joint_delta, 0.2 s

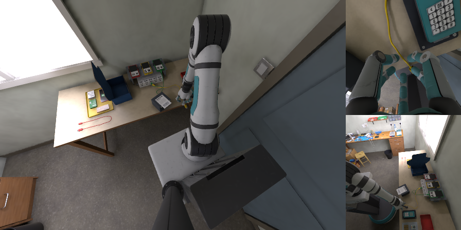R joints 25 35 124 11 16 139, 466 -170 885, 10 1 -99, -99 -10 -10, 42, tips 0 -29 147, 27 -9 146, 17 23 147, -17 23 147, -27 -9 147. Torso joints 766. Base. Camera 0 157 1692, 42 -21 -89, -44 -90 0

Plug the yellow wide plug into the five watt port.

R506492521511487492501t500500500i500500500m500500500r500501500l500501500 B500500500
